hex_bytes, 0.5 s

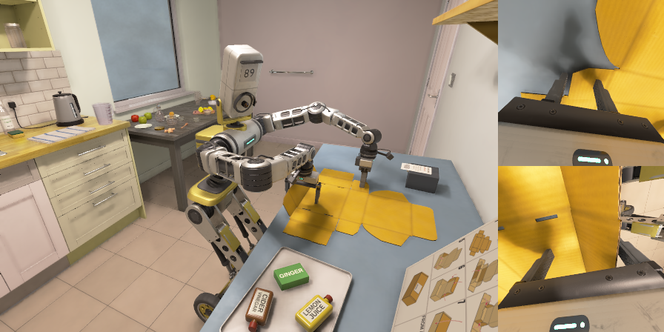R 205 566 930, 4 99 15, -90 -3 44, 109. L 495 566 1040, -4 100 -7, -47 -8 -88, 50. Base. Camera 1434, -1 42 91, 100 2 0

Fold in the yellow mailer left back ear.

800800800800800800000806A685EA80A7F380FA28802803803
